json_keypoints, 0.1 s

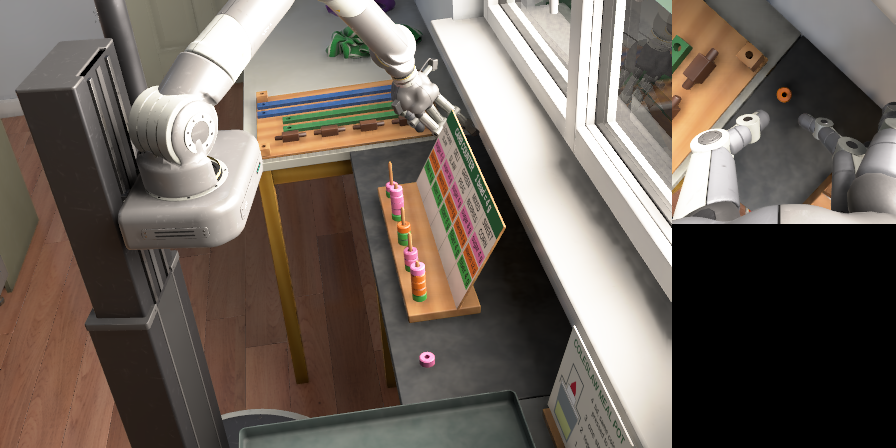R 467 622 76, 25 29 -92, 76 -65 -1, 39, tips 0 -32 176, 30 124 157, 0 30 178, -30 122 159. Camera 531 -1227 1083, -14 81 -56, 99 10 -11
{"arm": {"points": [437.4, 587.1, 186.5, 444.4, 641.6, 75.8, 489.3, 602.9, 75.4], "thumb": [0.0, -32.4, 175.7], "index": [30.3, 124.3, 157.2], "middle": [0.0, 30.2, 177.8], "ring": [-30.3, 122.4, 159.1]}}

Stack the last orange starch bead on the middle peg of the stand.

{"arm": {"points": [449.7, 611.7, 173.5, 465.4, 665.5, 63.3, 505.3, 621.5, 63.5], "thumb": [0.0, -32.5, 175.7], "index": [30.3, 124.4, 157.1], "middle": [0.0, 30.3, 177.8], "ring": [-30.3, 125.1, 156.5]}}
